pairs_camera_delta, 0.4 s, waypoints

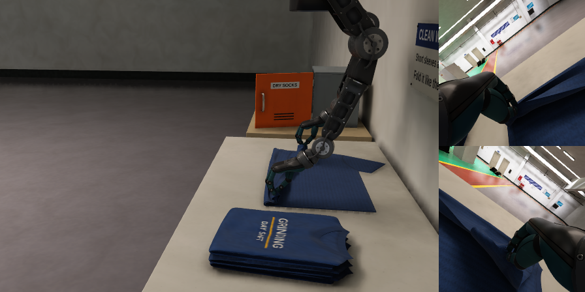R 373 -8 1980, -22 93 29, -97 -25 7, 0, tips 16 45 122, 22 58 125, 5 56 124, -12 55 122. L 198 153 1555, -23 93 30, 96 26 -8, 0, tips 16 -44 122, 21 -58 125, 4 -56 123, -12 -54 122. Base. Camera 1419, 0 -96 -27

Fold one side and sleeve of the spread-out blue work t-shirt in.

R: position x=+12 y=+36 z=+10 rotation rx=+1.2 ry=-1.6 rz=+5.9 thumb thumb_x=+2 thumb_y=+21 thumb_z=-11 index index_x=-2 index_y=-15 index_z=-6 middle middle_x=+0 middle_y=-5 middle_z=-2 ring ring_x=+0 ring_y=-1 ring_z=+0 | L: position x=+4 y=+13 z=+2 rotation rx=+0.7 ry=-1.6 rz=+5.7 thumb thumb_x=+2 thumb_y=-22 thumb_z=-11 index index_x=-1 index_y=+16 index_z=-6 middle middle_x=+0 middle_y=+5 middle_z=-2 ring ring_x=+0 ring_y=+0 ring_z=+0 | base forward=+0 left=+0 turn_left=+0.0
